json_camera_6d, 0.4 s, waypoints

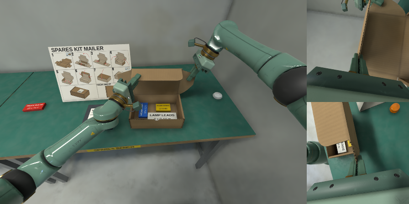R 171 -116 601, -42 62 66, 0 -73 68, 2. L -65 -103 535, 46 -74 48, 0 55 84, 2. Base. Head 0 47. Camera 1351, 0 -68 -73
{"right": {"position": [0.171, -0.116, 0.601], "rotation": [-0.909, -0.284, -0.304, 0.000, -0.731, 0.682], "gripper": 0.002}, "left": {"position": [-0.065, -0.103, 0.535], "rotation": [0.886, 0.388, -0.255, 0.001, 0.548, 0.836], "gripper": 0.002}, "base": [0.000, 0.000, 0.000], "head": [0.001, 0.819]}

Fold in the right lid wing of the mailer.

{"right": {"position": [0.170, -0.116, 0.601], "rotation": [-0.908, -0.291, -0.302, 0.001, -0.722, 0.692], "gripper": 0.000}, "left": {"position": [-0.066, -0.106, 0.532], "rotation": [0.886, 0.354, -0.299, 0.002, 0.643, 0.766], "gripper": 0.036}, "base": [0.000, 0.000, 0.000], "head": [0.001, 0.821]}
